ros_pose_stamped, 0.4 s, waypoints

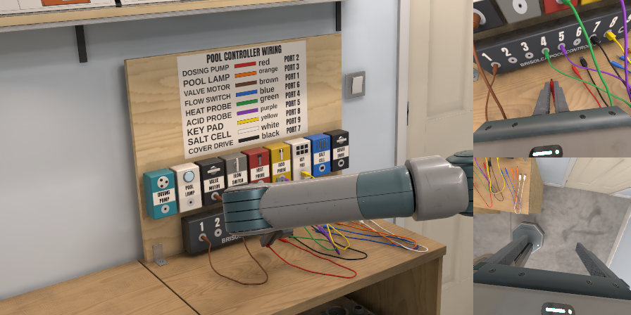R 424 -377 560, 0 0 -100, 0 -100 0, 128. L 715 287 45, 70 -12 -71, -17 -99 0, 10. Base. Camera -643 1184 783, 82 -49 -29, -53 -85 -5
right_pose: {position: {x: 0.4238, y: -0.3775, z: 0.5602}, orientation: {x: -1.000, y: 0.001, z: 0.001, w: 0.001}}
right_gripper: {position: 0.1280}
left_pose: {position: {x: 0.7151, y: 0.2873, z: 0.0454}, orientation: {x: 0.921, y: -0.078, z: 0.381, w: 0.033}}
left_gripper: {position: 0.0104}
base: {forward: 0.0000, left: 0.0000, turn_left: 0.000}

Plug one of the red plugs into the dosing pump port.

right_pose: {position: {x: 0.4239, y: -0.3770, z: 0.5602}, orientation: {x: -1.000, y: 0.001, z: 0.001, w: 0.001}}
left_pose: {position: {x: 0.6167, y: 0.4096, z: 0.1112}, orientation: {x: 0.921, y: -0.074, z: 0.381, w: 0.032}}
left_gripper: {position: 0.0000}
